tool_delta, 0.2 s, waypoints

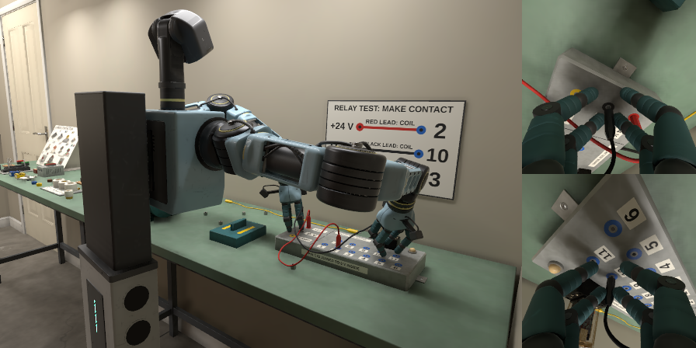R 332 343 844, 1 91 41, -97 10 -21, 24, tips 19 -20 131, 19 20 131, -19 12 132, -19 -11 133. L 112 349 1014, 20 98 3, 14 -5 99, 24, tips 19 20 131, 19 -20 131, -19 -11 132, -19 11 133. Base. Camera 413, 0 19 98, 100 -2 0

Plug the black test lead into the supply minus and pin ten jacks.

R500499501500500500501i500499500m500485494r500516494 L501500505501508500500t500500500i500500501m500515493r500485494
